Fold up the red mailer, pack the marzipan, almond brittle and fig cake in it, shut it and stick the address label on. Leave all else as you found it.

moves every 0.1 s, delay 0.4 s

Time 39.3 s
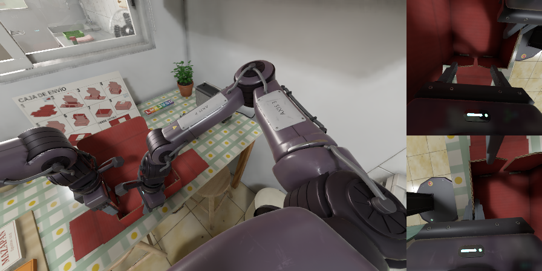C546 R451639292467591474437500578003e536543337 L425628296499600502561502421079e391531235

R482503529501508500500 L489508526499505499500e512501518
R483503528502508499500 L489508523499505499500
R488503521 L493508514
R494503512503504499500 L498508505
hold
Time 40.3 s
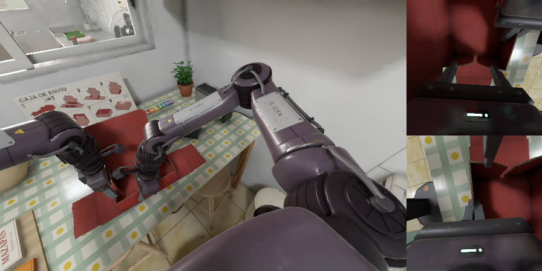C546 R444640303465590474444501583003e534544337 L420628310499600501555502416079e397531244

R508460507501510497495 L500513496
R515472513500515494493
R521485522499523492493
R524493527498529491493
R527498529498531490493e515495499
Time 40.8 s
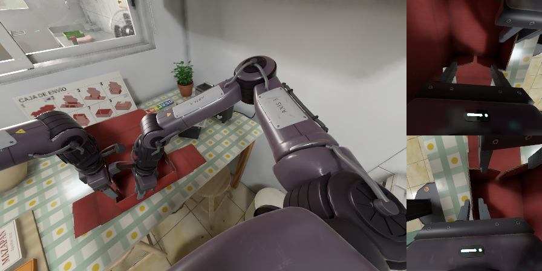C546 R444631304465591477446501584027e536539336 L420628310499600501555502416079e397531244

R528499530498532490500
R528500531498532490500
R528500533498532490493
R528501534499531490500
R529503536499529490500e506497499
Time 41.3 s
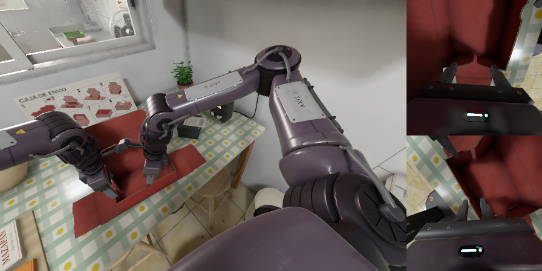C546 R458623318472596491496508600026e548534336 L420628310499600501555502416079e397532244

R531505539498528491493e507499499
R532507540498526492500e507503500
R532512538499522493496e507507501
R532516536499519494500e506508501
R533522533500514495497e508508500
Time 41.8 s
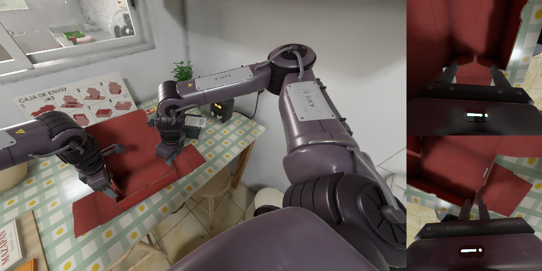C546 R474624338488599500554507584011e554534336 L420628310499600501555502416079e397532244

R532526530500509497500
R532530526500505498500
R530531522
R519519513
R505506504
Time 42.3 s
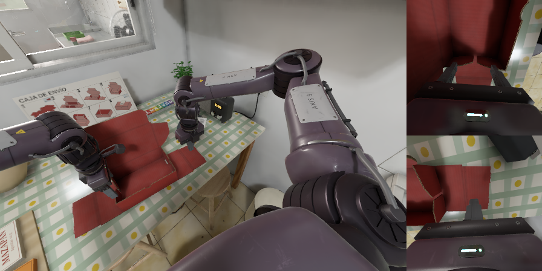C546 R492632358499600500581501559000e559538336 L420628310499600501555502416079e397531244

hold
hold
hold
hold
hold
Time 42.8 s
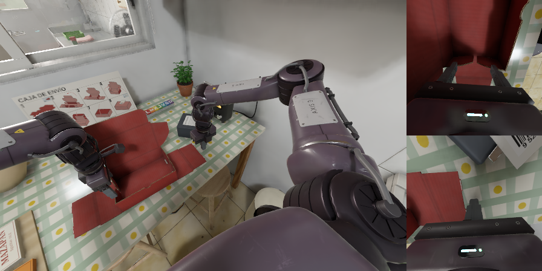C546 R503643366500600500583500556000e562542336 L419628310499600501555502416079e396531244

R498500500
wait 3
R497506499
R495511498500499500500
R495508498
R495503498
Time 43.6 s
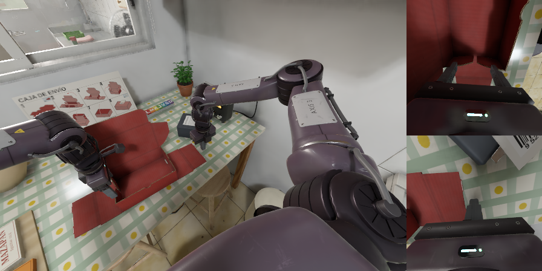C546 R502643366500600500583500556000e562542336 L420628310499600501555501416079e396531244

R492502495
R488502492
R489502492
R492501495
R495499497
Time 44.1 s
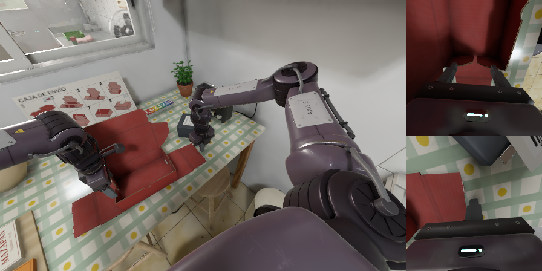C546 R501646365500600500582500557000e560544337 L419628310499600501555501416079e396531244

R495495497
R495490496
R493485496e501490499
R492483495
R490482494
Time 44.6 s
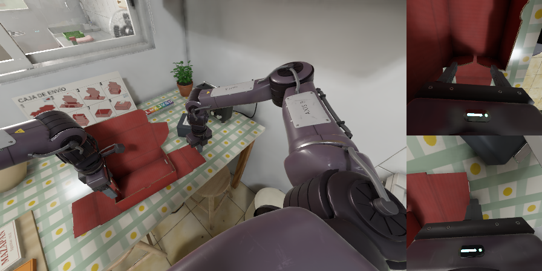C546 R498645364501600501582499557000e558544337 L419628310499600501555501416079e396531244

R488483492
R487483491
R486485491
R488489492
R502495502
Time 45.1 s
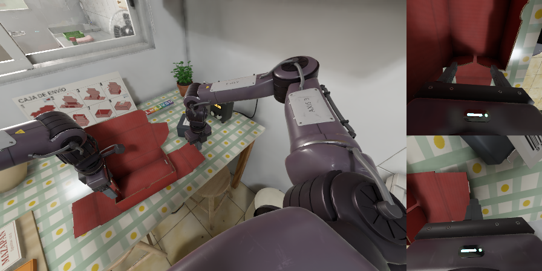C546 R497638362501600501582499557000e558539336 L419628310499600501555501416079e396532244

R517503512
R520515514497500504500
R514524510495500507500
R505526504494500509500
R499524499494500510500e508512499
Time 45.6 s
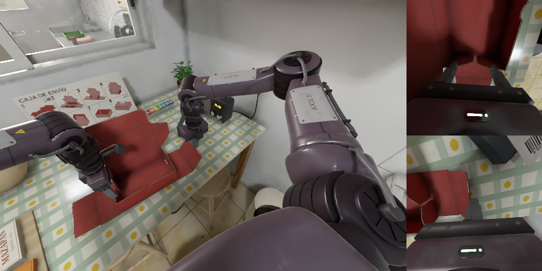C546 R496632362500600500582499557000e561538336 L420628310499600501555501416079e397532244

R498514498496500506500
R499504499499500502500
hold
hold
R493501496 L504513499
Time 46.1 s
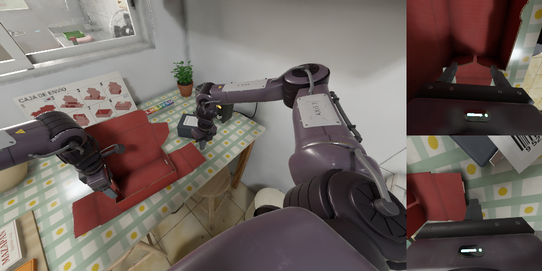C546 R501644365487599490581516556000e567545335 L420628310499600501554501416079e396532244

R488502493 L507513502
R491502494499500501500 L507513502
R496499497498500502500
R496493497496500505500
R495487496494500508500
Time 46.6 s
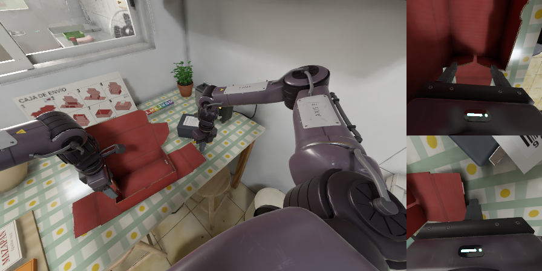C546 R499645364486598490581517556000e566545335 L420628310499600501555501416079e397532246

R493484495493500511500 L501512498
R492485494492500513500
R490488492493500514500
R488493491495501513500
R485500489496502512500
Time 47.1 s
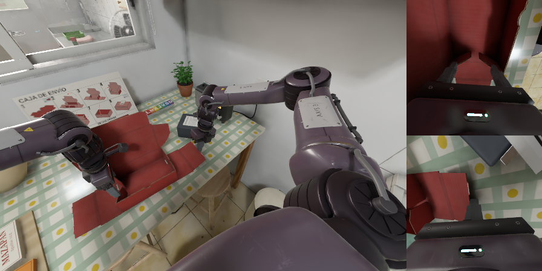C546 R497642363477596484579528555000e570546334 L421629311499600500555501416080e398532246

R483507488497502510500
R485510490499502507500
R488511492500502504500
R487516490500501503500
R486518489500501502500
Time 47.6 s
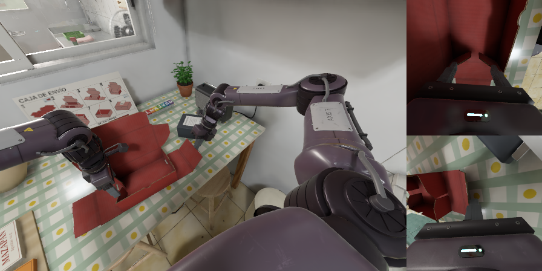C546 R491638358454585475570552549000e578550331 L421629311499600500554501416080e398532246

R486512488500501502500
R489504489501501502500
R488495488502502502500
R487486487504502502500e509494496
R487480489504502501500
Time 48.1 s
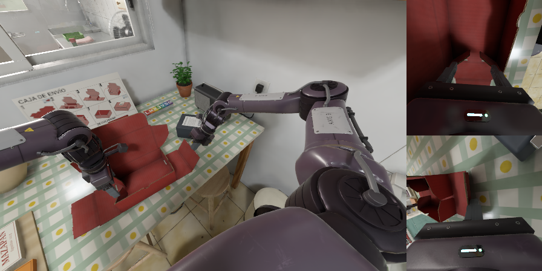C546 R486639357446581477567558546000e579553331 L420629311498600500555500416081e397532247

R489477492503501498540
R488479491504500495500
R486481490506500492540 L501512498500500499500
R484485488508500489540
R483489488510500486540
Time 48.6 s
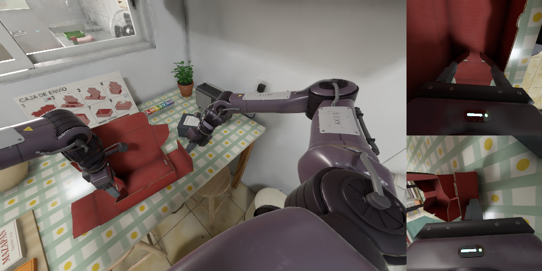C546 R483633353444581481567558546000e583550329 L422628311499600500554500416081e398532246

R484493488511500484540
R484496488511500484539
R483499488510500485500
R483501488510500485500e447484506
R483505488510500486500e445486502
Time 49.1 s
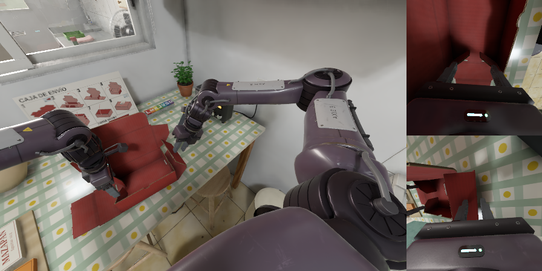C546 R474624347461592494577536553043e570543334 L421628311499600500554500416080e398532246

R484509489508500489500e450492499
R490507493505500493500
R497503498
hold
hold
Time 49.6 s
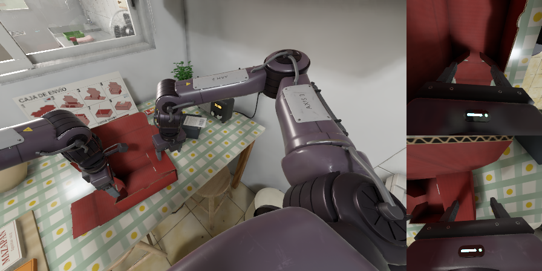C546 R465624341486598512582505557075e543536337 L421628311499600500554501416080e398532246

R500507501501499501500
R500512501503499502493
R498514499504500503500
R494513498505500503493
R493515504507500504493
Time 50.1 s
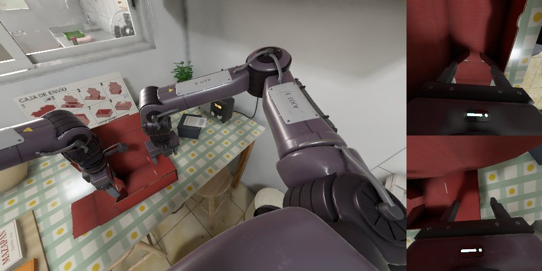C546 R464626339490598515582500557075e541536336 L422629311499600500554501416080e398532246

R492516510508500505500
R494515515509500506493
R495512517509500506500
R499512518509501506493
R499512519510501506500e504507501
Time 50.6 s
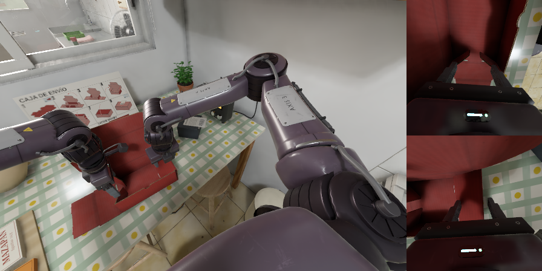C546 R461633340483595524582500557063e540540337 L422629311499600500554501416081e398532246

R498509514508500504493e501504500
R499508509505500502500e499503500
R501506506503501501493
R501503504
R502501504501500499493
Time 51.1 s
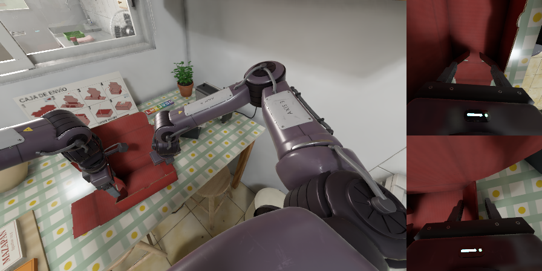C546 R458639348472588539582501558044e542544338 L422628311500600500554501416080e398532246

hold
R502500504501501499493
R502499504
R503499504501501500493
hold
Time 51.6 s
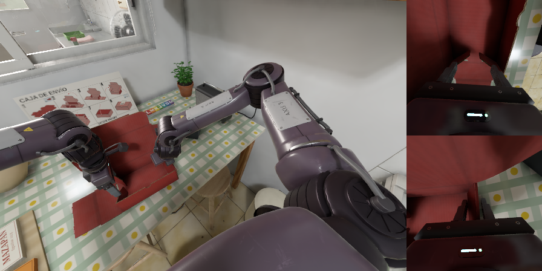C546 R458641349470586541581501558031e543545338 L422629311500600501554501416080e398532246

R502499503501501499493
hold
R500499502501500499493
hold
hold
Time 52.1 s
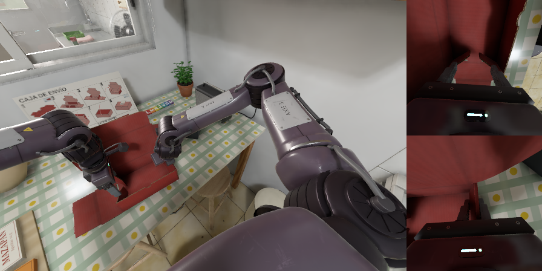C546 R458641349470586541582501558021e543545338 L422629311500600501554501416080e398532246

R500499501500500500494
R499499501500500500494
R499499501
hold
R498500501501500500495
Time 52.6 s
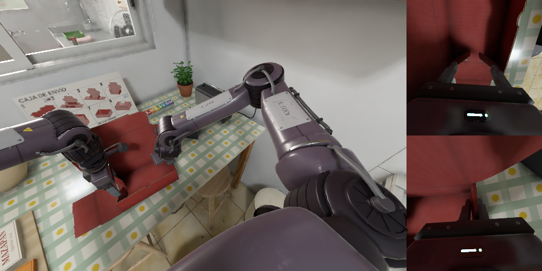C546 R458641349471586542582500557014e543545338 L422629311500600501554501416080e398532246

hold
R498501500
hold
R497501500500500500496
hold
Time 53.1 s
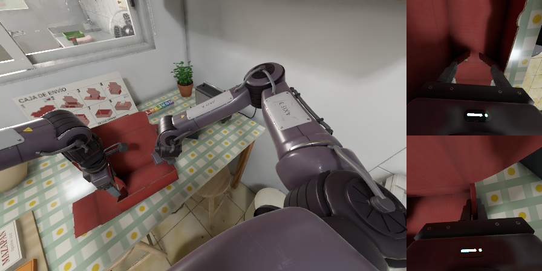C546 R459641350470586542582500558010e543545338 L422629311500600501554501416080e398532246

hold
R497500499500500500497
hold
R497500499500500500497
R497503499 L496506493499497500497
